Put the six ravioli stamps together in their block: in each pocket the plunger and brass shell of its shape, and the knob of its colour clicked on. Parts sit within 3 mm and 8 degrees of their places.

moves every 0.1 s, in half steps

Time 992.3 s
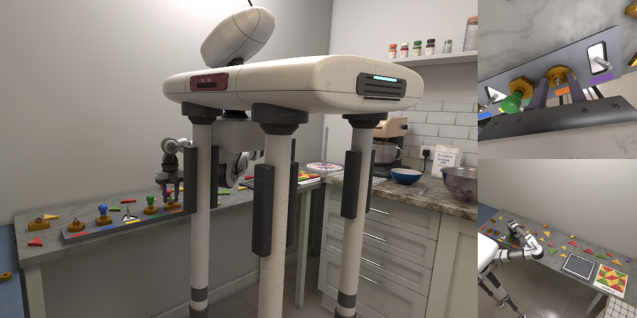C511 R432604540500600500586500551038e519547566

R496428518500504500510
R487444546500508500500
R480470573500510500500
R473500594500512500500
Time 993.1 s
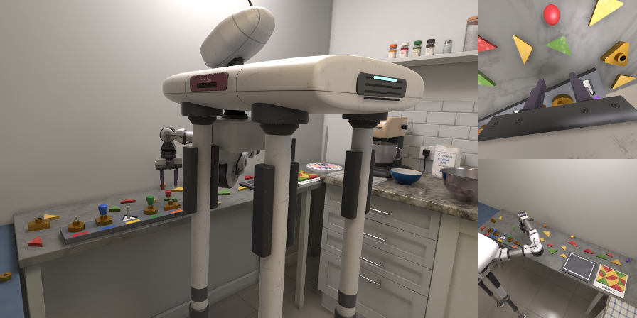C511 R424596569500600499592500539048e514545567

R469534604502512501500
R473534594502510501500
R477534581502508501500
R484528560502506501500
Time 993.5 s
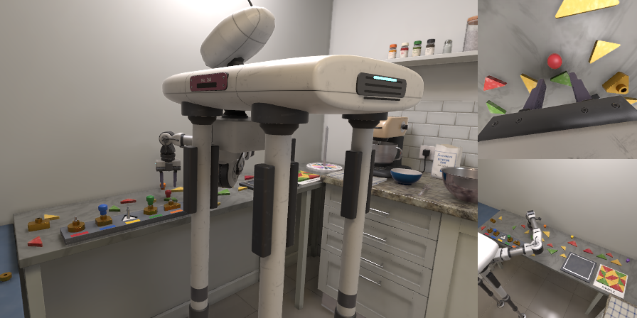C511 R419603587500600499595500532048e507548569

R488522536
R494514517
hold
hold
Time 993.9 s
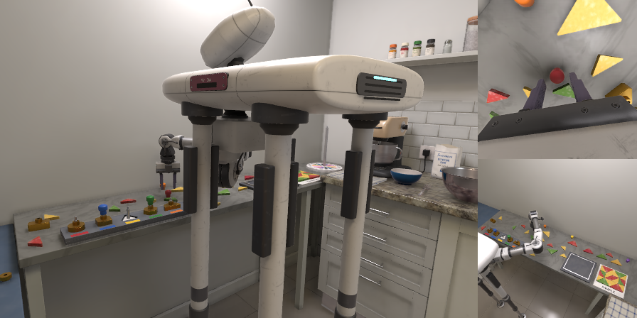C511 R418606592500600500595500531048e505550570

hold
hold
R498512499
R499526497
R499536497
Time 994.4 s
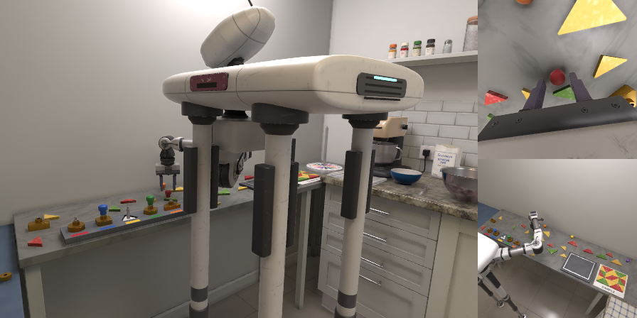C511 R417609592500600500595500531048e505551570

R500532500500500500460
R500522500500500500460
R500510500500500500460
R500504500
